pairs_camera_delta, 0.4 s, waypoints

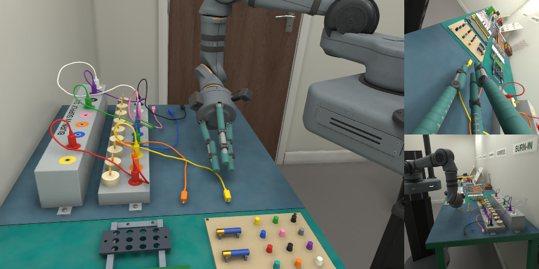R 47 64 714, 8 77 -63, 12 -64 -76, 22. Base. Camera 415, 6 -90 -44

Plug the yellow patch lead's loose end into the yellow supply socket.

position x=+3 y=+29 z=-32 rotation rx=+1.5 ry=+0.5 rz=-0.3 | base forward=+0 left=+0 turn_left=+0.0
